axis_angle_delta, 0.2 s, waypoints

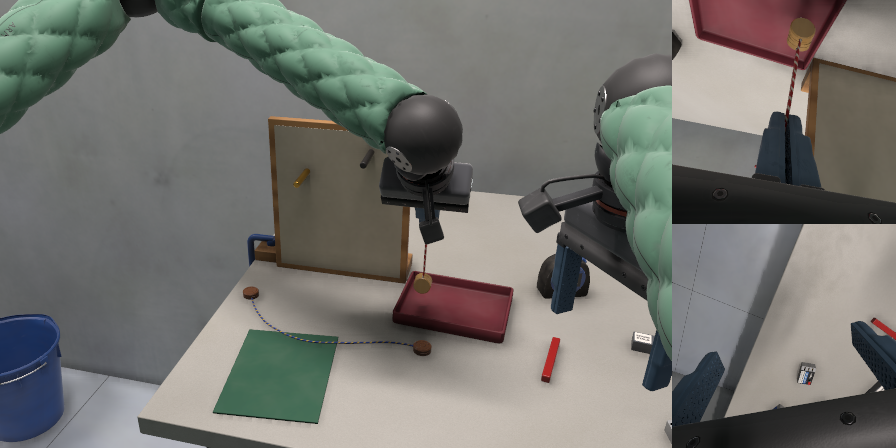R 807 -156 203, 0 0 -100, 0 100 0, 110. L 820 198 155, 35 49 -80, -81 59 0, 2. Camera 404 -519 565, 32 83 -45, 93 -37 -1

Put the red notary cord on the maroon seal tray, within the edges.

right position: 0.0 0.0 0.0; rotation: -0.28 -0.95 -0.14 0.1
left position: 0.0 0.0 0.0; gripper: 0.1
